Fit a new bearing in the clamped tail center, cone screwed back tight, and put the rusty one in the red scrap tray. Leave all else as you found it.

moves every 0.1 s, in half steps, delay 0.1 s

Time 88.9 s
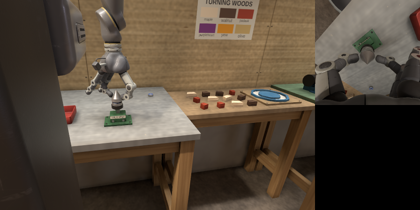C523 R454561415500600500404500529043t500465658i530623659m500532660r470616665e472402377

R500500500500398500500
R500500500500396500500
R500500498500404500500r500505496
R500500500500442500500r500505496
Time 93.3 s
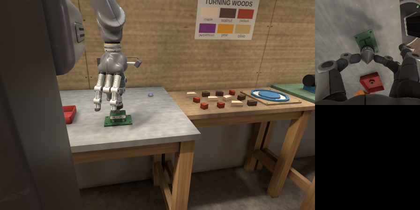C523 R454561415500600500479500402033t500471658i530596676m500527660r470595676e423404383

R500500500500500500500
hold
hold
hold
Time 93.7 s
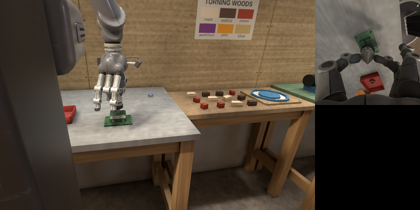C523 R454561415500600500479500402033t500471658i530596676m500527660r470595676e423404383

R502500500500494500500t500510496i500499500m500485494
R502500500498490500500t500502499i500499500m500497499
R502500500498486500500t500499500i500501500m500501500
R502502500500480500500t500497500i500501500m500503500
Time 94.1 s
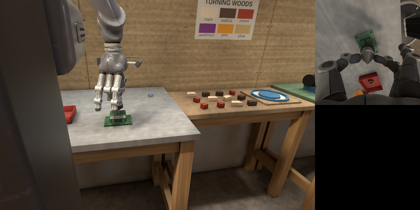C523 R454561415500600500485500401033t500470658i530595676m500527661r470595676e423404383

R500502500502464500500t500495500m500504500
R500500500500444500500t500495500i500505497m500505500r500505497
R500500500500422500500i500516491r500516491
R500500500500406500500i500517490m500502500r500520488
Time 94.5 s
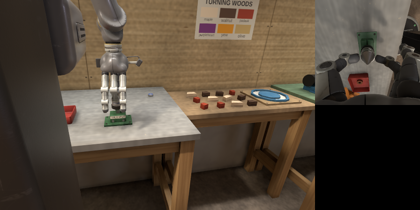C523 R454561415500600500527500404043t500466658i530601673m500532661r470600673e429402383

R502498500500400500500i500516490r500519488
R500498500500398502500i500514489r500515490
R500500500500398502500i500511491r500509493
R502500500500398500500r500506495
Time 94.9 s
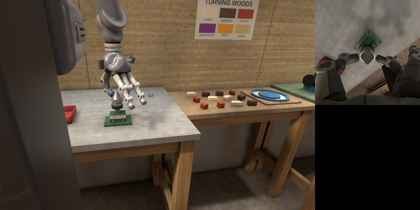C523 R455561415500600500588500452044t500465658i530620660m500533661r470621660e438400382

R500500500500398500500t500501500i500504497e544496496
R498500500500400500500m500499500
R500500500500400502500
R500500500500400502500
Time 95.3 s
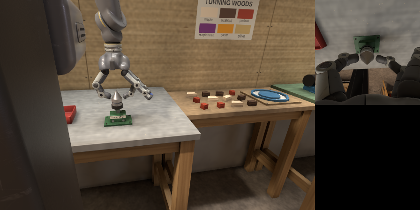C523 R455561415500600500596500529043t500466658i530625657m500532661r470624657e447400381

R500500500500400500500
R500500500500400500500
R500500500500398500500
R500500500500400500500
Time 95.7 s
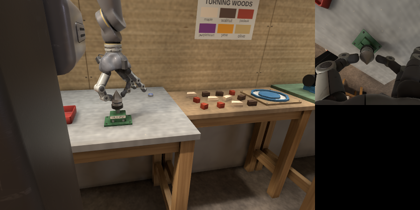C523 R455561416500600500547500588042t500466658i530624657m500532661r470624657e453400380

R500500500500400500500
R500500500500400500500
R500500498498400500500
R500500498498400500500
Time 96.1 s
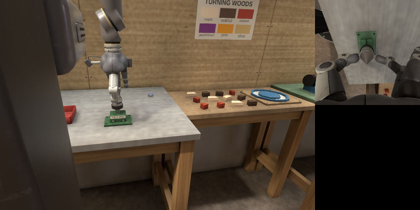C523 R454561415500600500471500596042t500466658i530624657m500532661r470624657e460400379

R500500500500400502500
R500500500500406502500
R502500500500442500500
R500500500
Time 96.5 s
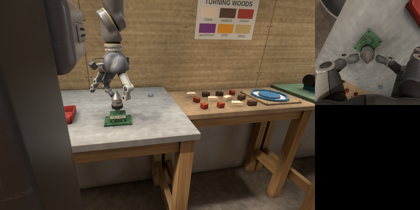C523 R455561415500600500419500558042t500466658i530624657m500532661r470624657e467401378

hold
hold
R500500500500504500500t500505500m500495500
R500500500500508500500t500513500m500487500
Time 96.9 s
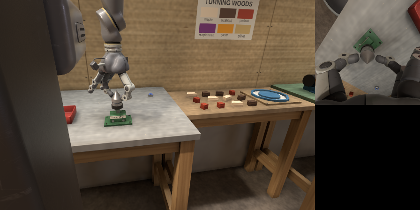C523 R454561415500600500419500559041t500467658i530624657m500531661r470624657e467401378

R500500500500512500500t500509500m500491500
R500500500500518500500t500505497i500499501m500492496r500498502
R500502502500536500500t500513492i500496504m500479487r500493506
R498502501500558500500t500520487i500492506m500468478e487498503
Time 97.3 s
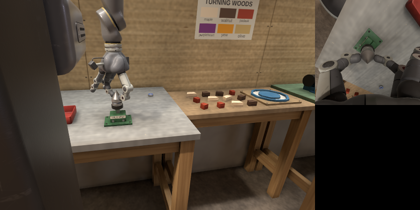C523 R455561415500600500430500572033t500470659i530623658m500527661r470622659e465401378

R500500500500576500500t500522487i500491507m500466477r500492506
R500500500500588500500t500524487i500492506m500465477r500492506
R500500502500592500500i500492506m500464477r500492506
R500500502502592500500i500492505r500492505
